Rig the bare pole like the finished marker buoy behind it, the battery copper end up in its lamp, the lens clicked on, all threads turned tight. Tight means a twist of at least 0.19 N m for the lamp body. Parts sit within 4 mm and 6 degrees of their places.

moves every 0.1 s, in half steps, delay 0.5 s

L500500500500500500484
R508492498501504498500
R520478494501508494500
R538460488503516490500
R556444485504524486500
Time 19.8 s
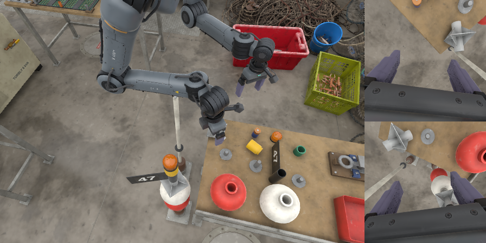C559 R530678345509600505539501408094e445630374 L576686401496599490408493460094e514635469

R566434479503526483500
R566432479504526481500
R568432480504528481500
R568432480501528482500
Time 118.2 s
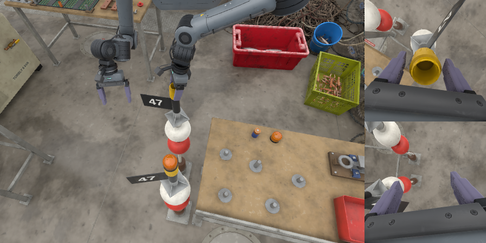C559 R432677380505590458400500490094e431673478 L493677394484599496477500597072e570572391

hold
hold
L502500501500500500494
hold
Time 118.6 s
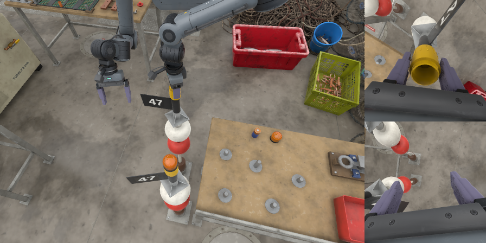C559 R432677380505590458400500490094e431673478 L493676394499600500476500597050e558570393

hold
L502502501
L502504501500506500500
L502506501500540500500e490484505
L502506501500580500500
L502506501500596500500
L502506501500600500500
L500506500500600500500
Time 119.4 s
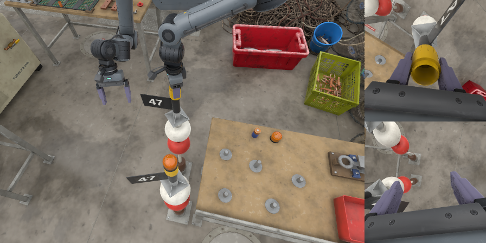C559 R432677380505590457400501490094e431673478 L493676394500600500477500597050e558570393

L500506500500600500500
L500504500499600502500
L500504500499600502510
L500504500499600502500
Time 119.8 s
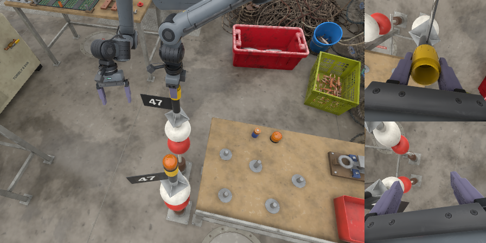C559 R432677380505590458400501490094e431672478 L494677394500600500525500597050e555565394

L500504500499594502500
L500504500499558502500
L500502500499520502500
hold
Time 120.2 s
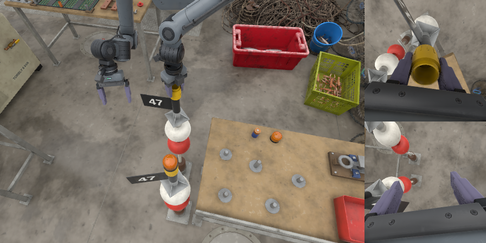C559 R433677380505590458400501490094e431673478 L494677394500600500585500553050e552559397

hold
hold
hold
L500500500500456500500e502506497
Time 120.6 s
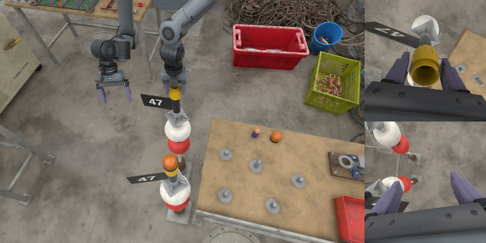C559 R432677380505590458400501490094e431673478 L494677394500600500600500494060e548555400

L500500500500410500500
L500500500500394500500
L500500500500394500500
L500500500500394500500
L500500500500394500500
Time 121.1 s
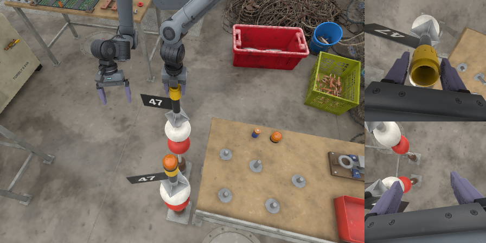C559 R432677380505590457400501490094e431673478 L494677394500600500600500497060e548555400

L500500500500394500500
L500502500500394500500
L500502500502394501500
L500500500502394501500e511524493
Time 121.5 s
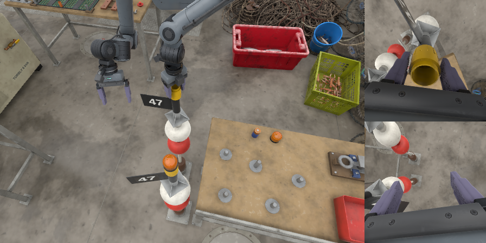C559 R432677380505590458400501490094e431672478 L494677394500600500572500570060e552560396

L500500500500394500500
L500500500500394500500
L500500500500394500500
L500500500501394498500
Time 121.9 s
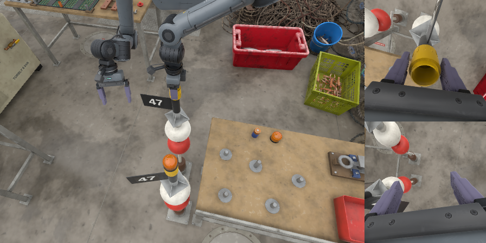C559 R432677380505590458400501490094e431672478 L494677394500600500499500600060e556567393

L500500500501394498500
L500500500500394500500e507510497
L500500500500394500500e500498500
L500500500500394500500e497496501
